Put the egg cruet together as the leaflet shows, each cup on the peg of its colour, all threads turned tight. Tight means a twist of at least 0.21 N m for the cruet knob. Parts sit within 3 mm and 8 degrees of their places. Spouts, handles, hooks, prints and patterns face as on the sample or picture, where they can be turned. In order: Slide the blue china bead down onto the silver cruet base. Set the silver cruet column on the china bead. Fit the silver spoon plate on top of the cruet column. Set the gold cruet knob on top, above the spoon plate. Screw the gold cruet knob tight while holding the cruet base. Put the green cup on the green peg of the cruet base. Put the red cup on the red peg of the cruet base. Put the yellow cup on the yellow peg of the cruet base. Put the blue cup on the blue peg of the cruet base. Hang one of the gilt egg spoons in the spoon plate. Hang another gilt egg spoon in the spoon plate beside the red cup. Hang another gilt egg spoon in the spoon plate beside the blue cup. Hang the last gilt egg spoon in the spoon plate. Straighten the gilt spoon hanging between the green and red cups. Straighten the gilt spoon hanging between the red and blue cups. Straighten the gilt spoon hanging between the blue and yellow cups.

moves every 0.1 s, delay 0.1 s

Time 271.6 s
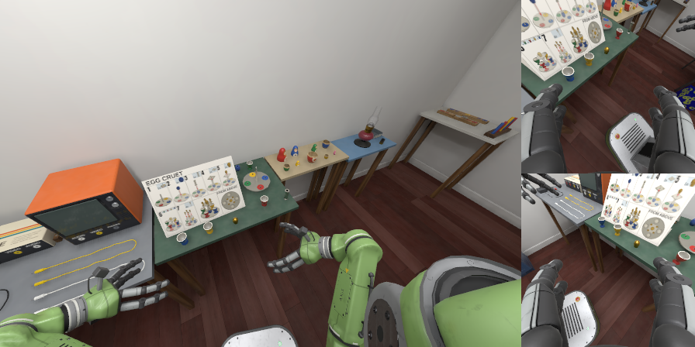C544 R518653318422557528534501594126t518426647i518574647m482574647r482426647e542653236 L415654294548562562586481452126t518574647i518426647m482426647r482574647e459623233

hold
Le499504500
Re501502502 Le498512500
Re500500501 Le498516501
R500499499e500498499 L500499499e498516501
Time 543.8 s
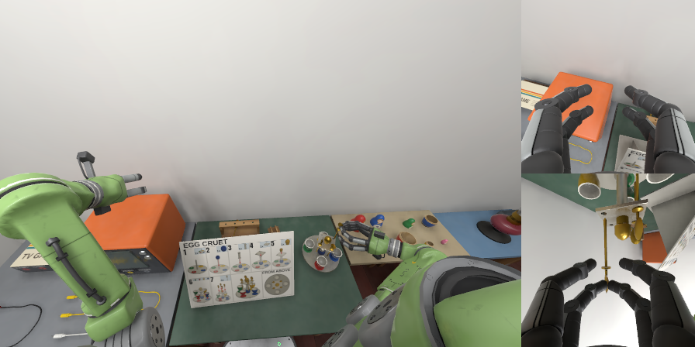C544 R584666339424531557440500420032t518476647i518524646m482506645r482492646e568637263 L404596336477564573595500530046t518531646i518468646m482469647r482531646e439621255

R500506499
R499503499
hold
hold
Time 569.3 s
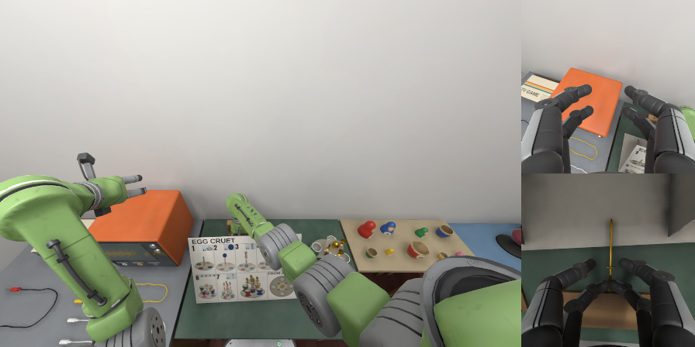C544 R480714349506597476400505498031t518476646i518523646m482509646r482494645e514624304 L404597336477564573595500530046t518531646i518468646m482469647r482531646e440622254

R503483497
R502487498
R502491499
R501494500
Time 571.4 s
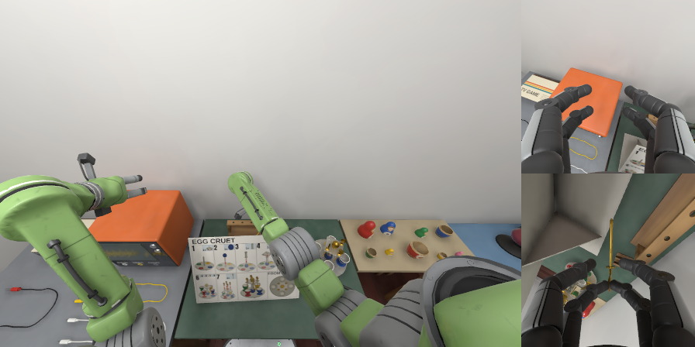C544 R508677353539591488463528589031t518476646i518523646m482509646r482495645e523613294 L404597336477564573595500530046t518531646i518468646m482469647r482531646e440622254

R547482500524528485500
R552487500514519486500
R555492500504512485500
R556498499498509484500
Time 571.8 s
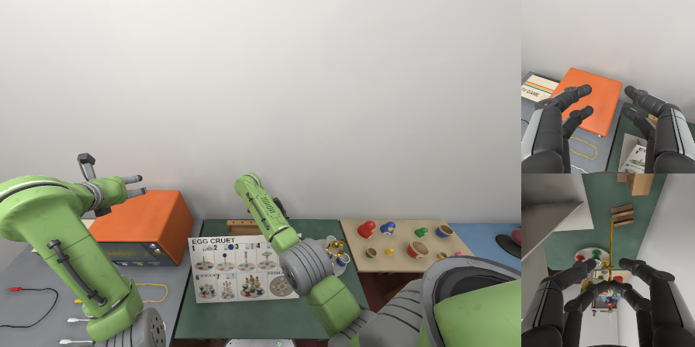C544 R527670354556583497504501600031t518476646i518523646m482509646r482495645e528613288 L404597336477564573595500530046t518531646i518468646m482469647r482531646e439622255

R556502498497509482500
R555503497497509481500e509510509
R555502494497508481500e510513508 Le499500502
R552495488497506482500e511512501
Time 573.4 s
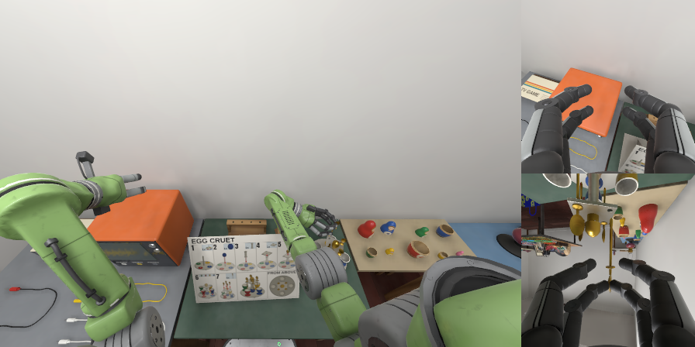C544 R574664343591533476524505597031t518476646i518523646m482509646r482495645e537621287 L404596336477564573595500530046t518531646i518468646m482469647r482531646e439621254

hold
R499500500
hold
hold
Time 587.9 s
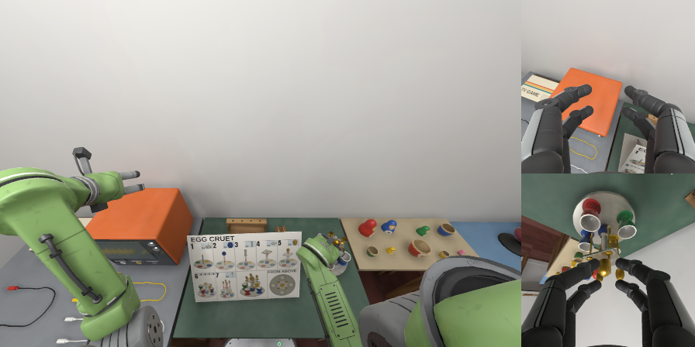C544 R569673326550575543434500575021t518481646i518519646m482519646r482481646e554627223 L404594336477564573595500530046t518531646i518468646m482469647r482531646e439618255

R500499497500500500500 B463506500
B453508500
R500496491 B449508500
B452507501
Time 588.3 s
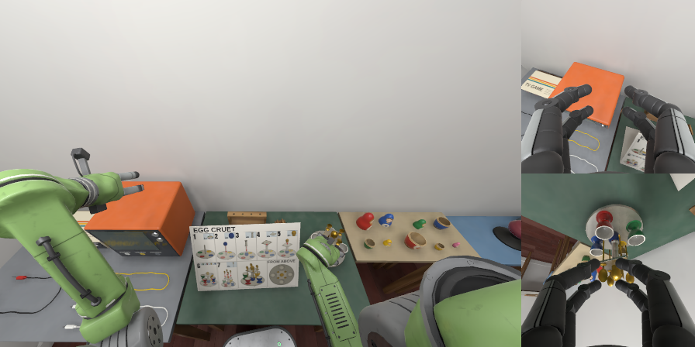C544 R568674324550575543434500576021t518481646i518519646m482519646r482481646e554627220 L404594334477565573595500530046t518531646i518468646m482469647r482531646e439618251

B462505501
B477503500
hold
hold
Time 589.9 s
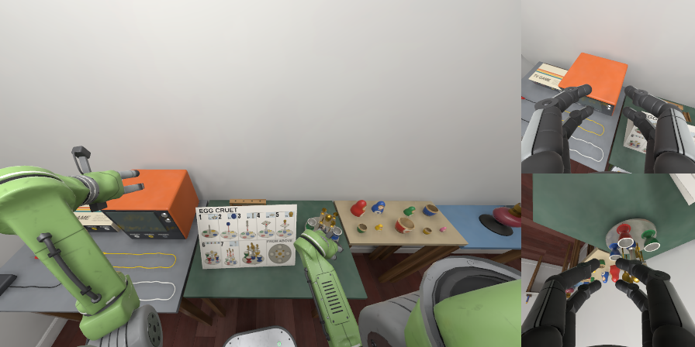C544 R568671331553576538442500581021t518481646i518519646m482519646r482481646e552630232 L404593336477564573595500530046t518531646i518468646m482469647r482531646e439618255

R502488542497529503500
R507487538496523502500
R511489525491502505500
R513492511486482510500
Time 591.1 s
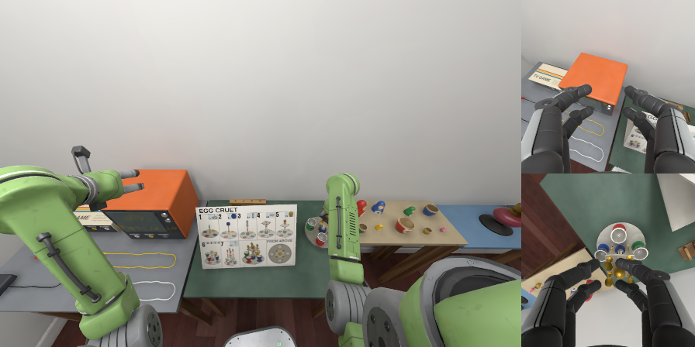C544 R579665350519597513411512543021t518481646i518519646m482519646r482481646e552624270 L404593336477564573595500530046t518531646i518468646m482469647r482531646e439618255

R513504498502469510500
R512506500507471510500
R509507500512472509500
R507506500515474508500
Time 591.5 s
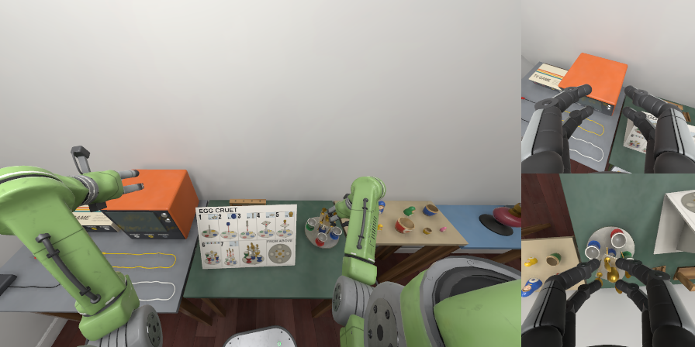C544 R584667351496598519400497499021t518481646i518519646m482519646r482481646e556625271 L404593336477564573595500530046t518531646i518468646m482469647r482531646e439618255

R505507499517475507500
R505507499518476506500
R504508500519477505500
R504508500519480504500
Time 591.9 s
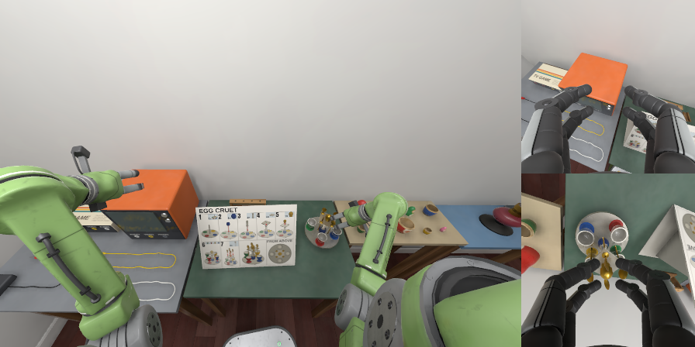C544 R586669351476590536408491461021t518481646i518519646m482519646r482481646e559630267 L404593336477564573595500530046t518531646i518468646m482469647r482531646e439618255

R503508500515484503500
R502506500511489502500
R501504500507493501500
R500503499504497500500
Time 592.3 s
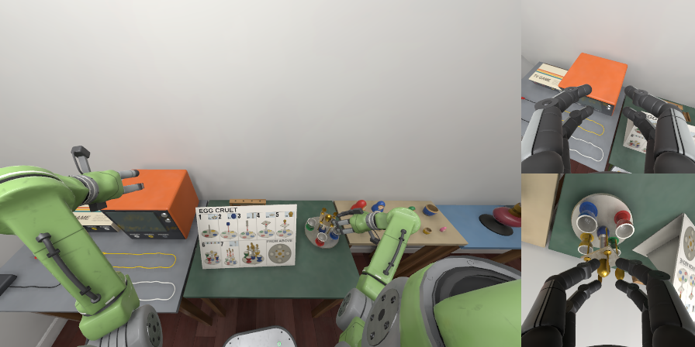C544 R586673352461579547421498439021t518481646i518519646m482519646r482481646e561634265 L404593336477564573595500530046t518531646i518468646m482469647r482531646e439618255

R500501499502499500500
hold
R500499499
hold
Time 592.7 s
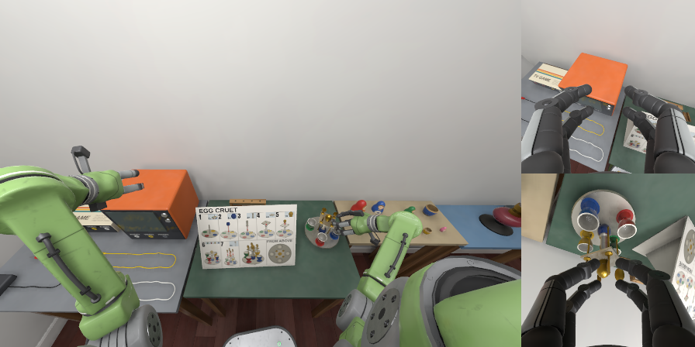C544 R587673353459577549423500436021t518481646i518519646m482519646r482481646e561635265 L404593336477564573595500530046t518531646i518468646m482469647r482531646e439618255

hold
hold
hold
R500499498
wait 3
R500506498
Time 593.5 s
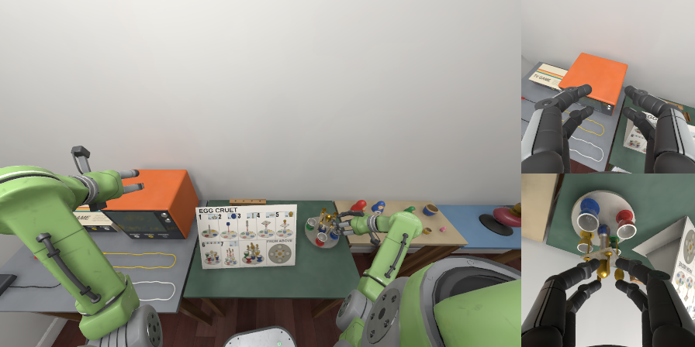C544 R587673352460577549423500436021t518481646i518519646m482519646r482481646e561635265 L404593336477564573595500530046t518531646i518468646m482469647r482531646e439618255

R500512497
R501515497
R501513497
R501509498
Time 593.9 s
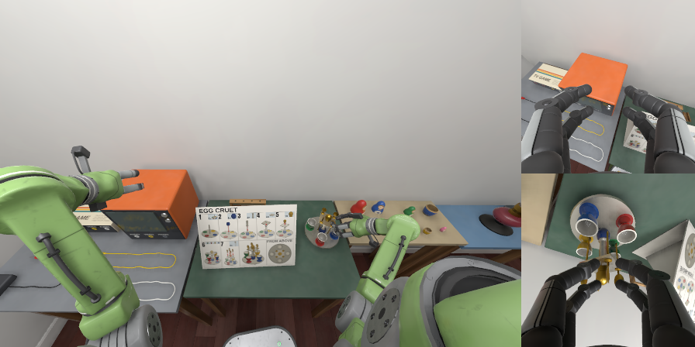C544 R587678352459577549423500436021t518481646i518519646m482519646r482481646e561636264 L404593336477564573595500530046t518531646i518468646m482469647r482531646e439618255

R500505498
R500502499500499499500
hold
R500500499500500500500
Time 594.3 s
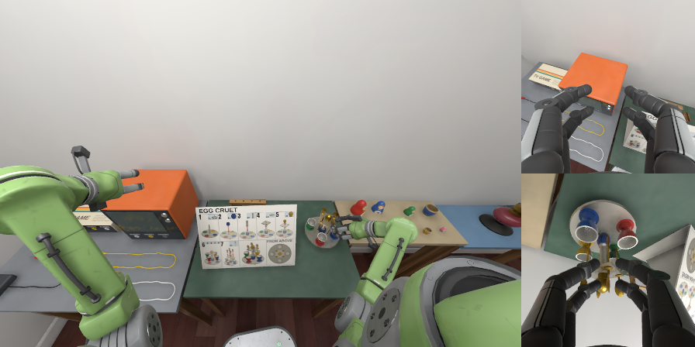C544 R587681351460577549423500436021t518481646i518519646m482519646r482481646e560637264 L404593336477564573595500530046t518531646i518468646m482469647r482531646e439618255

hold
Rm500493500r500507500
Rm500491499r500509499
Rm500490499r500510499
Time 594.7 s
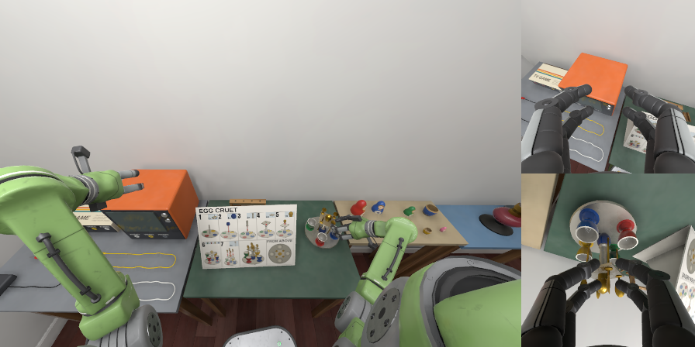C544 R587681351459577549423500436021t518481646i518519646m482518646r482482646e561637264 L404593336477564573595500530046t518531646i518468646m482469647r482531646e439618255

Rm500490498r500510498
hold
Rm500494498r500506498
Rm500492497r500508497
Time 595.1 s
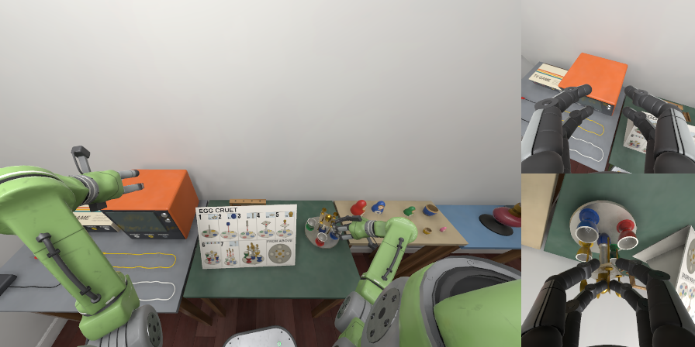C544 R587681351459577549423500436021t518481646i518519646m482508646r482492646e561637264 L404593336477564573595500530046t518531646i518468646m482469647r482531646e439618255

Rm500489495r500511495
Rm500487494r500513494
Rm500486493r500514493
hold
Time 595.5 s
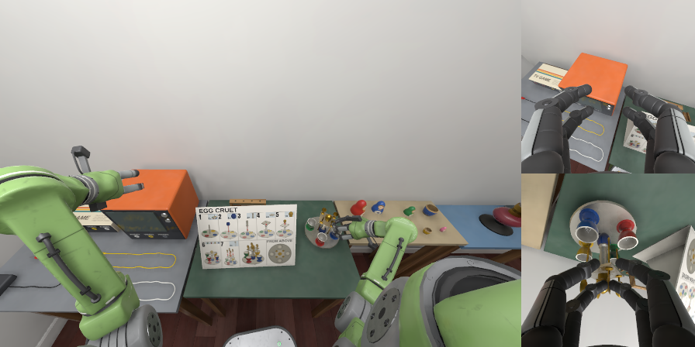C544 R587681351459577549423500436021t518481646i518519646m482507645r482493645e561637264 L404593336477564573595500530046t518531646i518468646m482469647r482531646e439618255

hold
hold
hold
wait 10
R500499498
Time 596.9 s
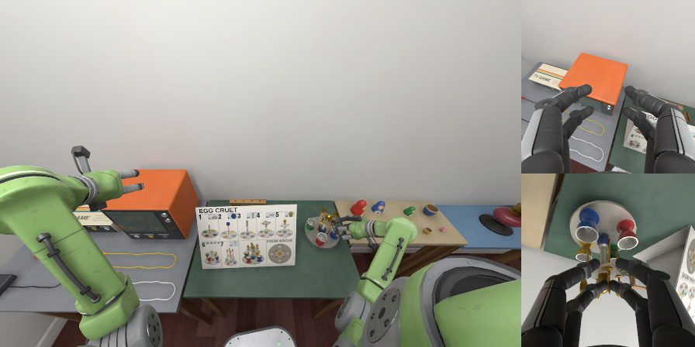C544 R587681351459577549423500436021t518481646i518519646m482507645r482493645e561637264 L404593336477564573595500530046t518531646i518468646m482469647r482531646e439618255

R501499498
R502499498
hold
R501499499
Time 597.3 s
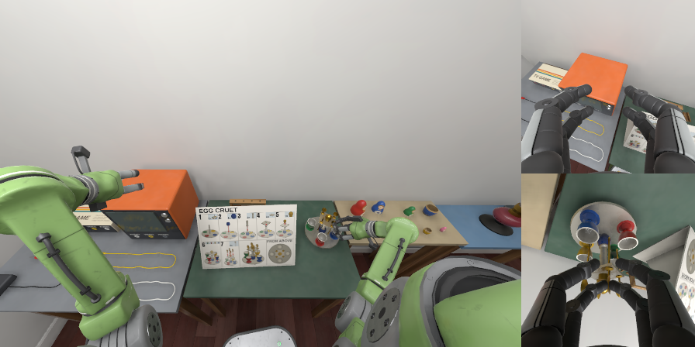C544 R588681351460577549423500436021t518481646i518519646m482507645r482493645e561637264 L404593336477564573595500530046t518531646i518468646m482469647r482531646e439618255

hold
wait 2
Rm500499499r500502499
Rm500499500r500501500
Rt500499500i500501500m500501500r500499500
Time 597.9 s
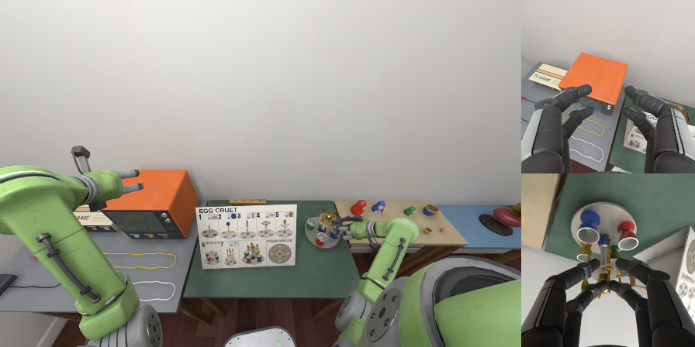C544 R588681351459577549423500436021t518481646i518519646m482507645r482493645e561637264 L404593336477564573595500530046t518531646i518468646m482469647r482531646e439618255

Rt500498500i500502500m500501500r500499500
Rt500497500i500503500m500502500r500498500
R500498498t500499500i500501500
R501489497t500502500i500499500
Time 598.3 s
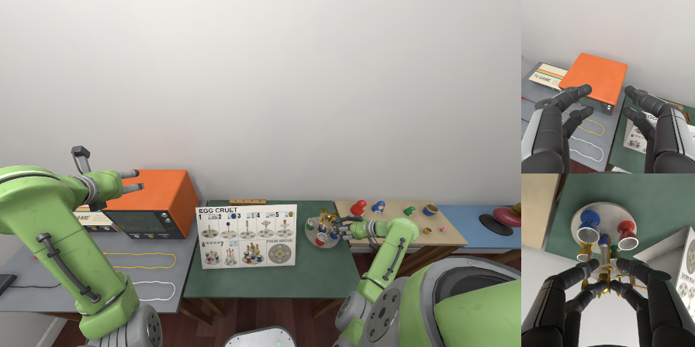C544 R588681351459577549423500436024t518479647i518520647m482509646r482491646e561637264 L404593336477564573595500530046t518531646i518468646m482469647r482531646e439618255

R502480497i500498500m500506500r500493500
R504478499500497500500m500508500r500492500
R505481504500493499500
R507489511499487499500m500505501r500495501
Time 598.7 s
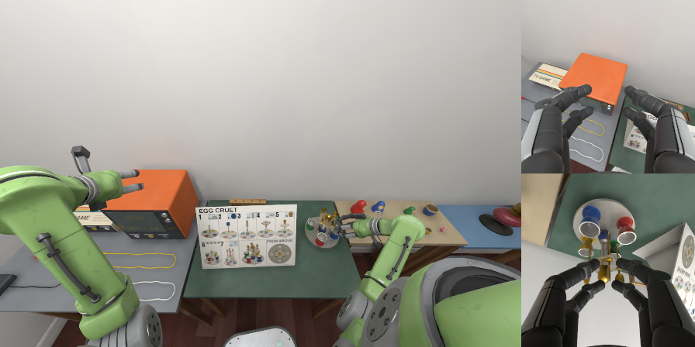C544 R589674351459577548424500435022t518481646i518519646m482514646r482486646e562635265 L404593336477564573595500530046t518531646i518468646m482469647r482531646e439618255

R507497516499480499500
R507501518499476499500
R507501517499476500500
R506500517500477501500
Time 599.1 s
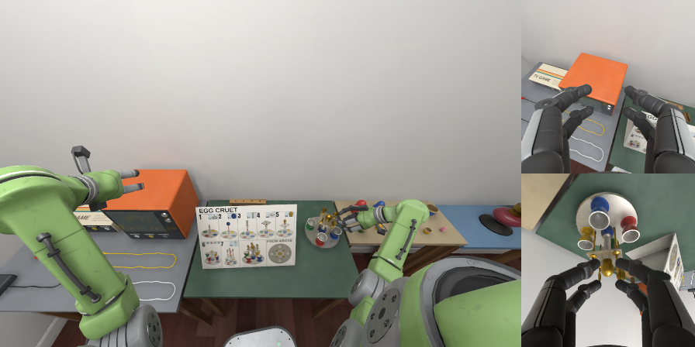C544 R592672356449578535444500417021t518481646i518519646m482519647r482481647e572629277 L404593336477564573595500530046t518531646i518468646m482469647r482531646e439618255

R505500516501478501500
R505500514501482501500
R504500511501487501500
R502499507501492500500
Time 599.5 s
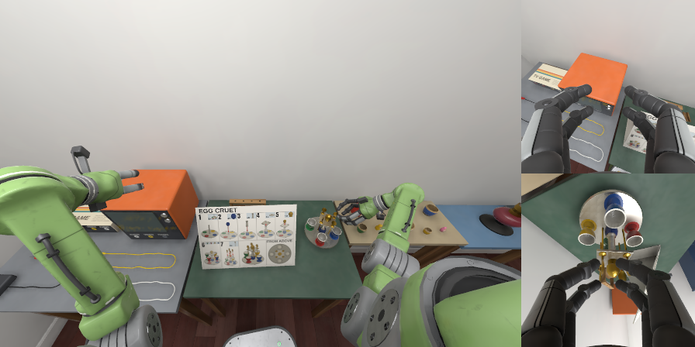C544 R594673363438577517473499404021t518481646i518519646m482519647r482481647e583620293 L404593336477564573595500530046t518531646i518468646m482469647r482531646e439618254

R501499504501496499500
R500499501
R500498500
hold
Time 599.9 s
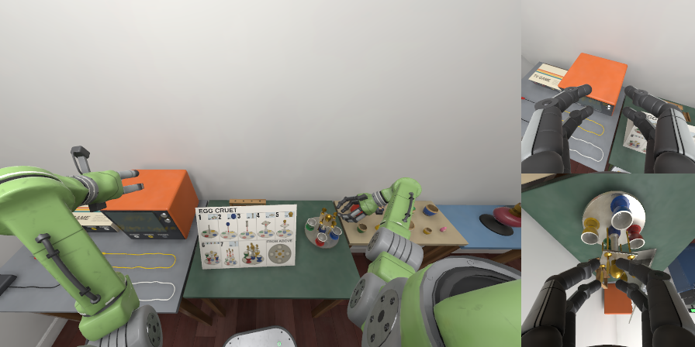C544 R595673365437577512481500402021t518481646i518519646m482519647r482481647e586617297 L404593336477564573595500530046t518531646i518468646m482469647r482531646e439618254

hold
R499506499
R499513500
R499515500
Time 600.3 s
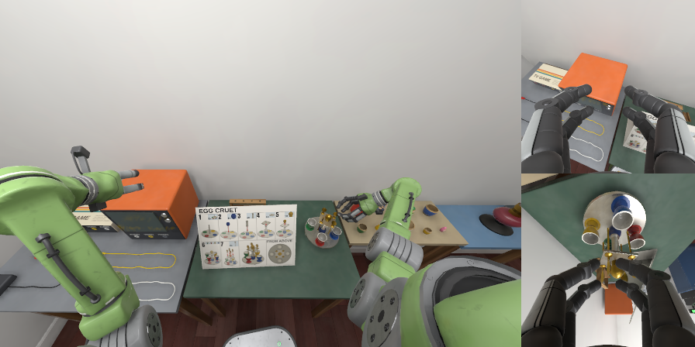C544 R595674365437577513480500402021t518481646i518519646m482519647r482481647e586618297 L404593336477564573595500530046t518531646i518468646m482469647r482531646e439618255

R499512500500500501500
R499509499
R499505498
hold
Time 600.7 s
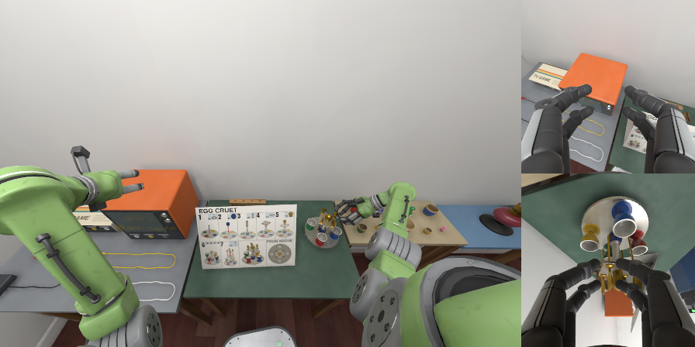C544 R594680366436576512480499402021t518481646i518519646m482519647r482481647e587619298 L404593336477564573595500530046t518531646i518468646m482469647r482531646e439618254

hold
hold
hold
Rm500490499r500510499
hold
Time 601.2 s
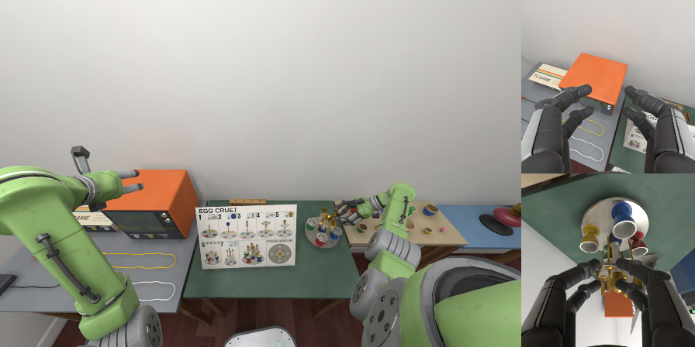C544 R595681366436576513480500402021t518481646i518519646m482519647r482481647e586620298 L404593336477564573595500530046t518531646i518468646m482469647r482531646e439618255

Rm500490498r500510498
Rm500492498r500508498
R499499499
Rm500492498r500508498
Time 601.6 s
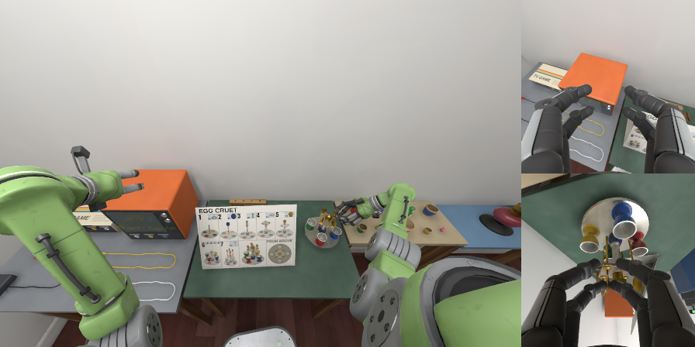C544 R594681366437576513480500402021t518481647i518519646m482509645r482491645e586620298 L404593336477564573595500530046t518531646i518468646m482469647r482531646e439618254

Rm500489496r500511496
Rm500488496r500512496
Rm500487494r500513494
Rm500486493r500514493
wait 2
Rm500498499r500502499
Rm500500501r500500501
Rt500499500i500501500m500501500r500499500
Rt500498500i500502500m500501500r500499500
Rt500497500i500503500m500502499r500498499
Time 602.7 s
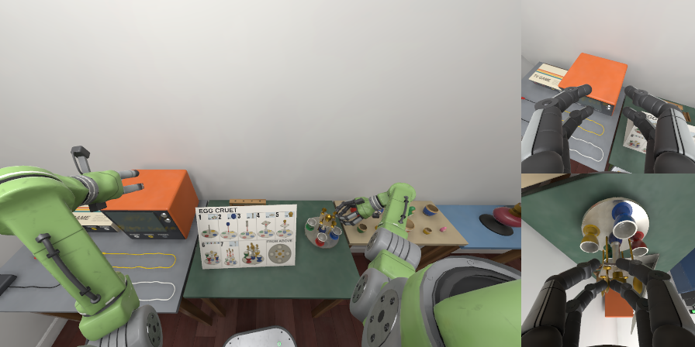C544 R595681366436576513480500402022t518481647i518519646m482509647r482491647e587620298 L404593336477564573595500530046t518531646i518468646m482469647r482531646e439618255

Rt500496500i500504500m500503500r500497500
Rt500498500m500503500r500497500
Rt500501500i500501500m500507500r500493500
Ri500498500m500509500r500491500
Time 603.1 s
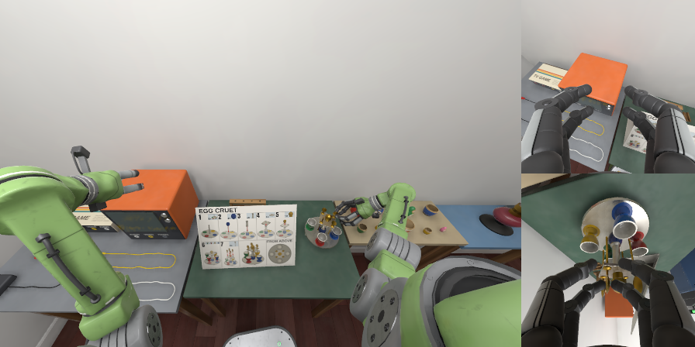C544 R594681366436576513480500402029t518477647i518523647m482512646r482488646e586620298 L404593336477564573595500530046t518531646i518468646m482469647r482531646e439618254

Ri500498500
hold
hold
hold
Rm500501500
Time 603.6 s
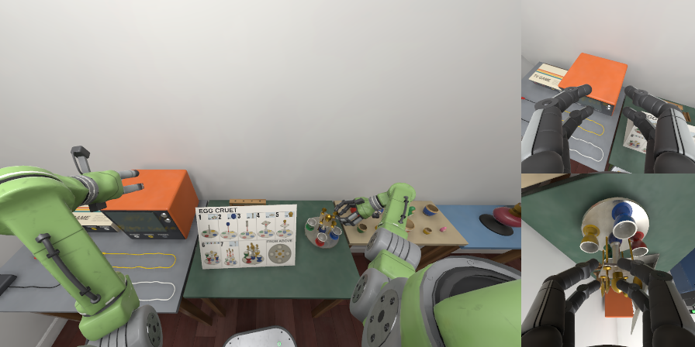C544 R594681366436576513480500402026t518479647i518521646m482520646r482480646e586620298 L404593336477564573595500530046t518531646i518468646m482469647r482531646e439618254

R501494498
R504484498
R509476494
R513473487500502500500e503497491
R517475478501506500500e502501482
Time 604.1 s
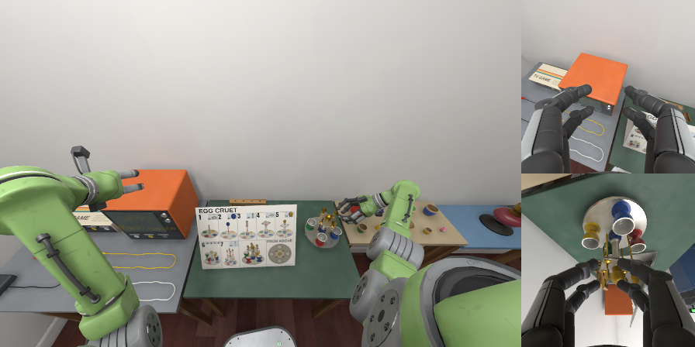C544 R597675365437576513480500402026t518479647i518521646m482521646r482479646e587618298 L404593336477564573595500530046t518531646i518468646m482469647r482531646e439618254

R521479470501510501500
R522482466500512502500
R521485466500512502500
R517487473500509502500
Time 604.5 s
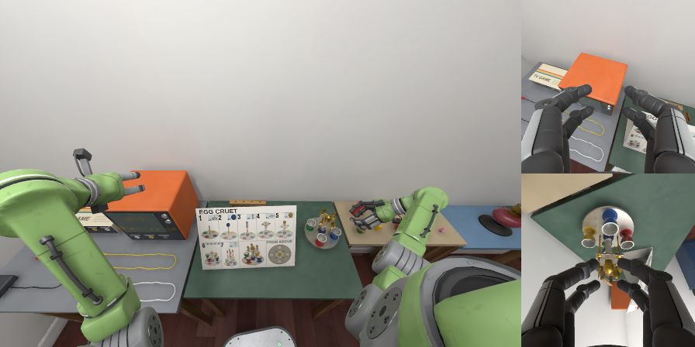C544 R605668354438576522467500406026t518479647i518521646m482521646r482479646e588620288 L404594336477564573595500530046t518531646i518468646m482469647r482531646e439619254

R511491481500505502500
R507494489500503501500
R504497493
R502498496
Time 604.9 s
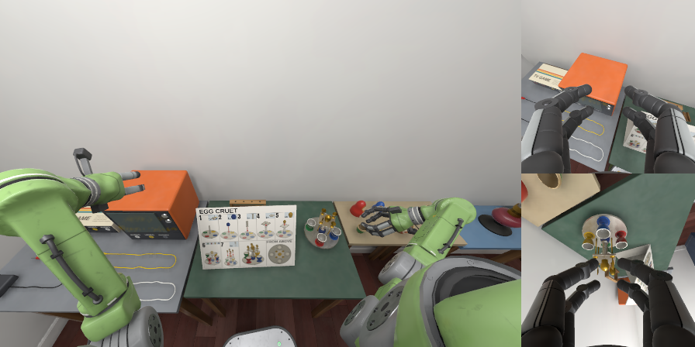C544 R611664346440574528458500409026t518479647i518521646m482521646r482479646e588619281 L404594336477564573595500530046t518531646i518468646m482469647r482531646e439619255

hold
hold
hold
hold
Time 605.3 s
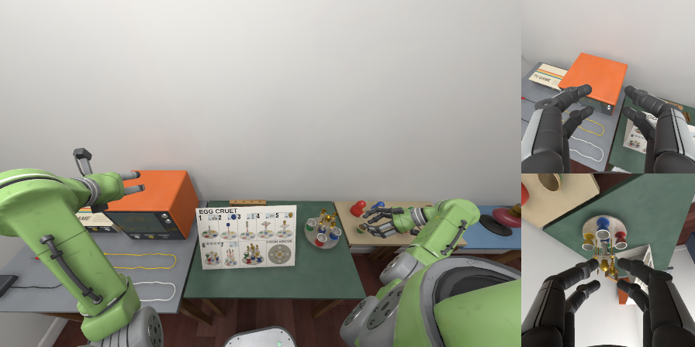C544 R612663345439574528458500409026t518479647i518521646m482521646r482479646e588618281 L404594336477564573595500530046t518531646i518468646m482469647r482531646e439619254

hold
hold
hold
hold
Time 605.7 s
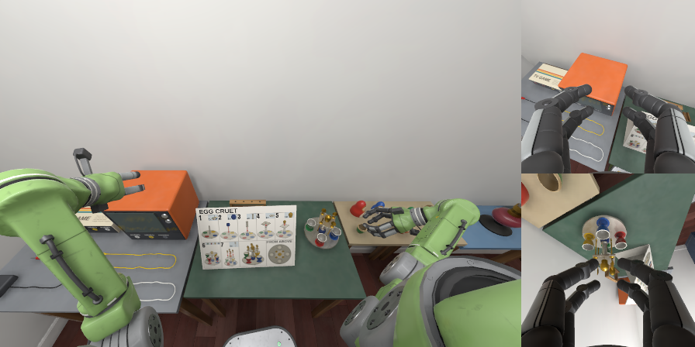C544 R612663345439574528458500409026t518479647i518521646m482521646r482479646e588618281 L404594336477564573595500530046t518531646i518468646m482469647r482531646e439619254

hold
hold
hold
hold
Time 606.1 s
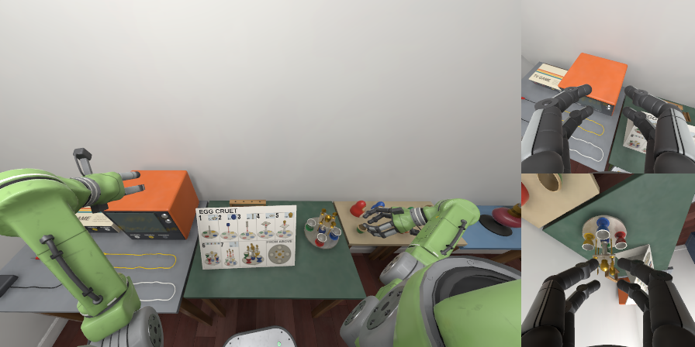C544 R612663345439574528458500409026t518479647i518521646m482521646r482479646e588618281 L404594336477564573595500530046t518531646i518468646m482469647r482531646e439619254

done
